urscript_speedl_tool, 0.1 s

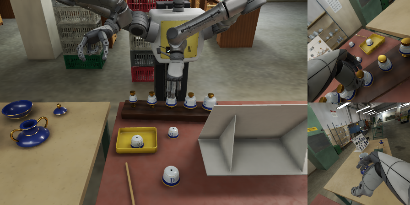R -236 323 861, 4 65 -76, -100 0 -5, 63, tips 12 11 134, 26 90 135, 7 91 135, -11 44 71. L 77 526 931, -1 100 1, 11 -1 99, 32, tips 15 -27 134, 25 -74 135, 7 -75 135, -11 -44 65. Base. Camera 1505, 0 53 85, 100 1 0

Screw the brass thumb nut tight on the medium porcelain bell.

speedl(in_tool([-0.002, 0.004, -0.002, 0.00, 0.00, 0.00]), a=5) # right
rq_move(98) # right
set_thumb([0.000, 0.000, 0.000]) # right
set_index([0.000, 0.000, 0.000]) # right
set_middle([0.000, 0.000, 0.000]) # right
set_ring([0.000, 0.000, 0.000]) # right
speedl(in_tool([0.004, -0.005, 0.003, 0.02, -0.03, -2.00]), a=5) # left
rq_move(179) # left
set_thumb([0.000, 0.000, 0.000]) # left
set_index([-0.001, 0.017, 0.002]) # left
set_middle([0.000, 0.000, 0.000]) # left
set_ring([0.000, -0.002, 0.013]) # left
set_base([0.000, 0.000, 0.00])
